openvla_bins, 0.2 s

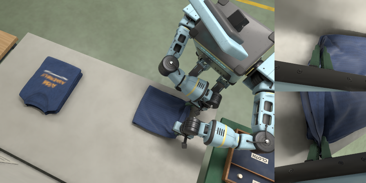R 324 85 1238, -44 18 88, -80 -52 -30, 7. L 231 239 1117, -14 35 92, -90 -44 3, 5. Base. Camera 1980, 0 -41 -91

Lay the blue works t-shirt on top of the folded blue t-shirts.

128 127 126 126 131 128 11 128 128 128 128 128 128 0 128 128 128
